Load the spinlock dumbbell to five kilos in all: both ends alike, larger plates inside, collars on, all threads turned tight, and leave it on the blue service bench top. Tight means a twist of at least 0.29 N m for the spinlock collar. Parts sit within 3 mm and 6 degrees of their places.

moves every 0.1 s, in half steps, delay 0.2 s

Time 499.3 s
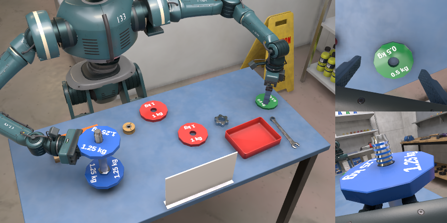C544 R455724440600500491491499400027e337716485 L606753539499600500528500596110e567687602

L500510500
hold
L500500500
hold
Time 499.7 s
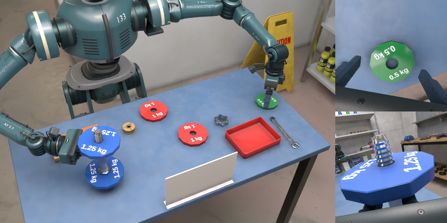C544 R455724440600500491491499400027e337716485 L606757539500600500528500596110e567689601

hold
hold
hold
L502502499
L502504499
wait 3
L500506500
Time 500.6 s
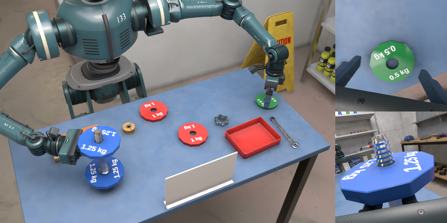C544 R455724440600500491491499400027e337716485 L607758539500600500528500596110e567689601

L501514502
L504526502
L504532502500502500500
L501526502
L500516500
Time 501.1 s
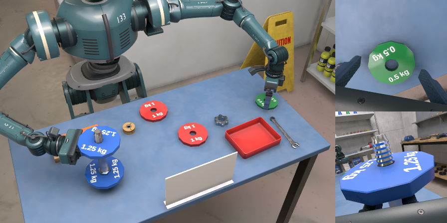C544 R455724440600500491491499400027e337716485 L607762539500600500528500596110e567690600

L500508500
L500504500
hold
L500500500500500500461
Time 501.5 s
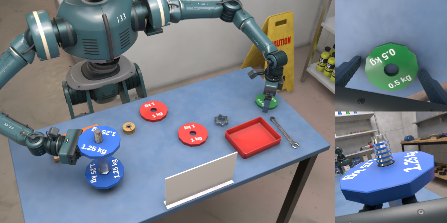C544 R455724440600500491491499400027e337716485 L607765539500600500528500596110e567691600

hold
hold
hold
hold
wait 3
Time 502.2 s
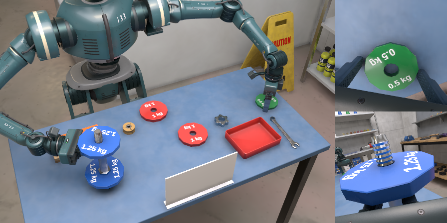C544 R455724440600500491491499400027e337716485 L607765539500600500528500596094e567691600

L500498500
L500490500
L499480498
L495462496
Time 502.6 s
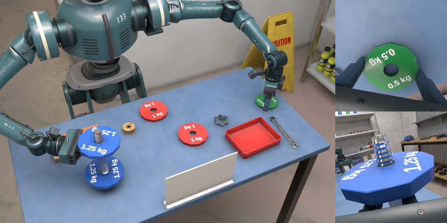C544 R455724440600500491491500400027e337716485 L607765539500600500529500596091e567691600

L489448490500498500500
L475436478500496500500
L459432464500496500500
L440436452500494500500
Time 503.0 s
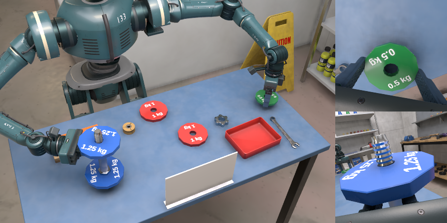C544 R455724440600500491491499400027e337716485 L605755537500600500527500596091e567689601

L428444443500492500500e506500480
L422448437500492500500e508500471
L420446434498492501500e508508460
L420446434498492501500e509512453
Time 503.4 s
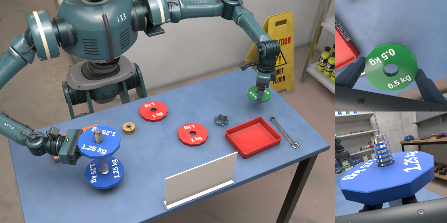C544 R455724440600500491491499400027e337716485 L592744527501600501523499597091e568688599

L419448437500492500500
L421448436500492500500
L420446434500492500500
L420448434501492502500
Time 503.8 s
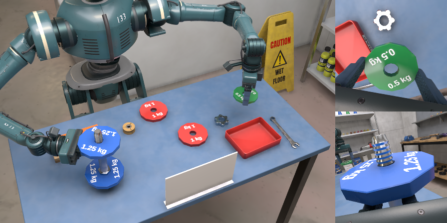C544 R455724440600500491491500400027e337716485 L573732512501600500516500599091e570691586

L418448435498492501500e498496419
L419448437498490501500e496472425
L420446439500490500500e493454423
Re498500501 L421446436500492500500e487442421
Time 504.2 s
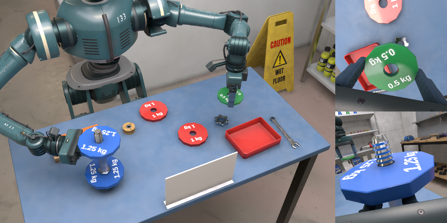C544 R455724440600500491491500400027e337716485 L555721498500600500509500600091e569690569

Re500502500 L420446434500492500500e481434423
L421446436500492500500e472430423
L421446436498492501500e464422430
L422446437498492501500e457430430
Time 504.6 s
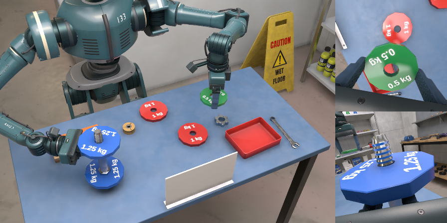C544 R455724439600500491491500400027e337716485 L540712487500600501503499600091e567680556

L421446436497490499500e450448425
L420450434499490498500e440444429
L418456435500492500500e434450430
L417464433498492501500e431466432
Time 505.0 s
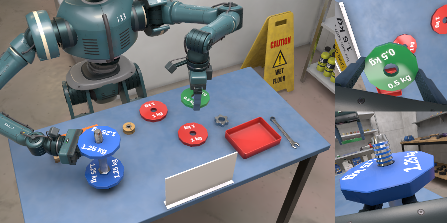C544 R455724439600500491491500400027e337717485 L521700471501600501496499600091e554663536

L416474432498492501500e423478432
L415486430499492498500
L413492431499492498500
L419496437497492499500
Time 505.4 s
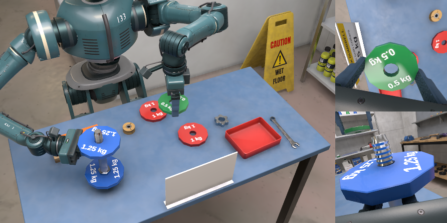C544 R455724439600500491491500400027e337717485 L503694457500600501489499599091e537657521

L432498446498494501500
L451498458498496501500
L466498471500496500500
L484498486
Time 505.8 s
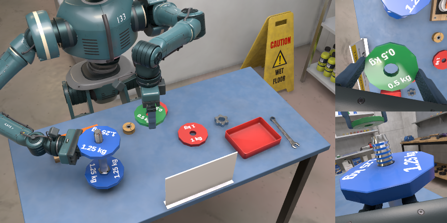C544 R455724439600500491491500400027e337717485 L488694445500600501485500599091e519657511

L497498495
L502498499
hold
hold
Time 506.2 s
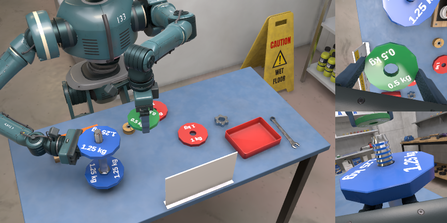C544 R455724439600500491491500400027e337717485 L486694443500600501483499599091e515657510

hold
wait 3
L501496502
hold
hold
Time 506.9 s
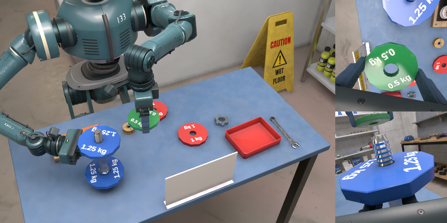C544 R455724439600500491491500400027e337717485 L486694443500600501484499599091e515657510

hold
R502502499
R504502500500498500500 B499500497
R510502501 B499500494
R517502501500496500500 B499500491
R522502501501496502500 B498500489
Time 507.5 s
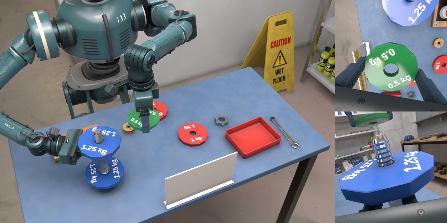C544 R455724439600499491491500400027e337717485 L485694443500600501484499599091e515657509

R526502500500494500500 L500498500 B498501486
R530502503498494501500e524500478 B498501484
R534502502500492500500 B497500482
R538502500500492500500 B497500480
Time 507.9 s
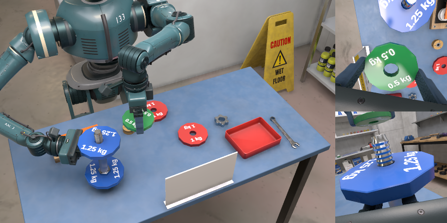C544 R455724440600500491491500400027e338718486 L480694442500600501488499599091e512657507

R540502501500492500500 B497500478
R542502500501492502500 B497501477
R542502500500492500500 B496501477
R542502503498492501500 B496501477
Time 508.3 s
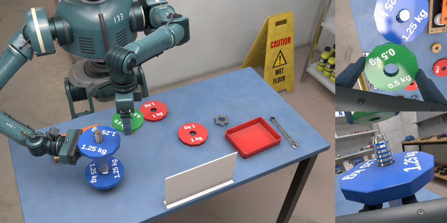C544 R455724439600499491491500400027e340719488 L472694441500600501494499600091e508657503

R542502503498492501500 B496500477
R540502501501492502500 B497500478
R538502500501492502500 B497500479
R536502501501492502500 B497500480
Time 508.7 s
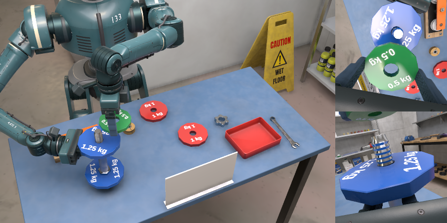C544 R455724440600499491491499400027e341720490 L464694441500600501500499600091e504657501

R533502501499494503500 B497500482
R529502501499494503500 B498501484
R523502500 B498501486
R519502500500496500500 B498500488
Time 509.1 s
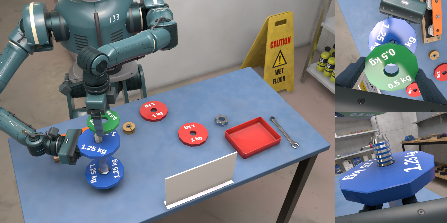C544 R455724440600500491491500400027e343721493 L455694440500600501506499600091e499657498

R514502501 B499500492
R507502500 B499500495
R504502500501500502500
hold
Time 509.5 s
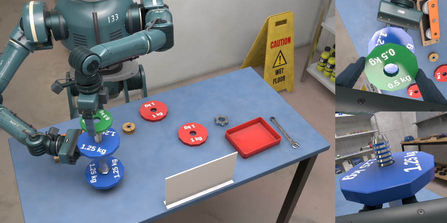C544 R454724440600499490490499400027e344721494 L451694440500600501510499600091e497657497

hold
hold
R500500500500500500500 L500506500
L500516500
L502522499
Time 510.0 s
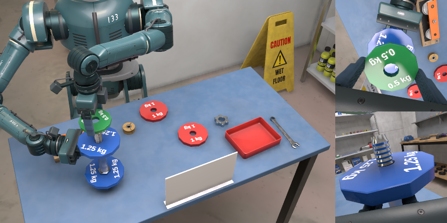C544 R455724440600499490490500400027e344721494 L451695440500600501510499600091e497658497

L502520499
L500516500
L498510501
hold
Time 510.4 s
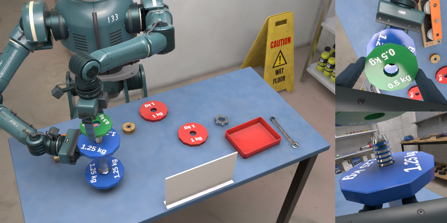C544 R455724439600500490490500400027e344721494 L451700440500600501510499600091e498660496

hold
hold
L501500502500496500500
L502506503500492500500
L502516503500490500500
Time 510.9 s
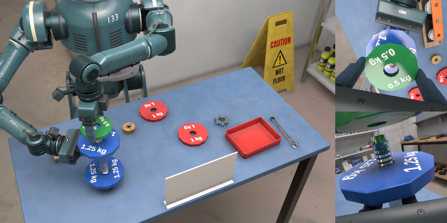C544 R455724440600499490490500400027e344721494 L451701440500600501509499600091e499660496

L500524504500490500500
L499532503500494500500
L501536502
L502538499
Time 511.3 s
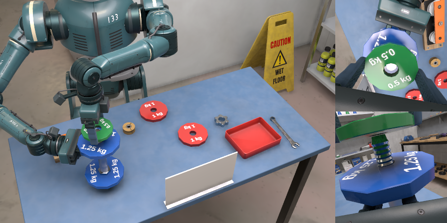C544 R455724440600500490490500400027e344721494 L451705441500600500503500600091e501663495

L500532500
L500522500
L501510502
L501502502
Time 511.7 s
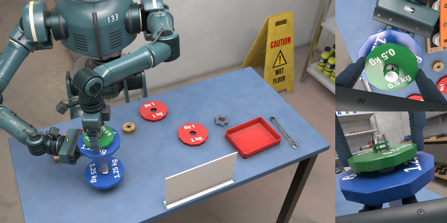C544 R455724440600500490490500400027e344721494 L451713441500600501502499600091e502666495

L501502502
hold
hold
L501504502502498499512
hold
